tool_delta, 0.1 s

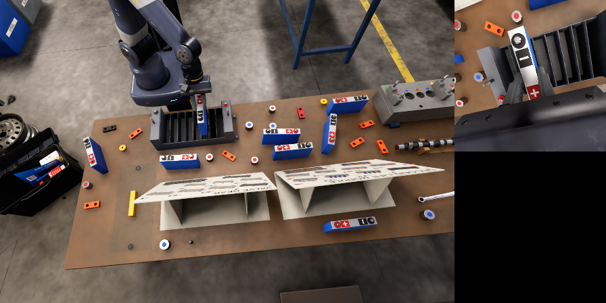R -156 733 560, 2 96 -28, -100 0 -9, 26. Base. Camera 1756, -6 90 44, 100 7 0

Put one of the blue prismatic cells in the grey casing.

R492500524500500501474
